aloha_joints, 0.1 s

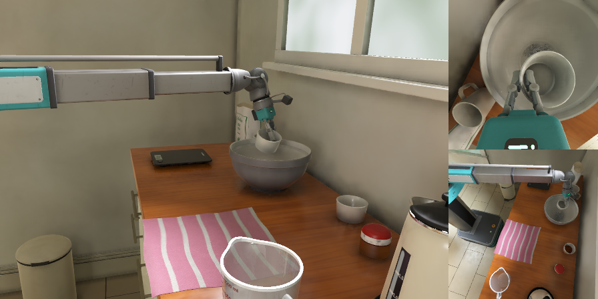R joints -11 226 226 -21 -78 -114, 1018 115 152, 27 -31 -91, -79 -61 -3, 7. Torso joints 741. Camera 522 -933 446, 29 92 -28, 96 -29 2
[-0.188, 0.226, 0.226, -0.366, -1.362, -1.997, 0.09, 0.741]

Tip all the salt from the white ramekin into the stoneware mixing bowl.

[-0.214, 0.223, 0.223, -0.528, -1.346, -1.979, 0.00, 0.741]
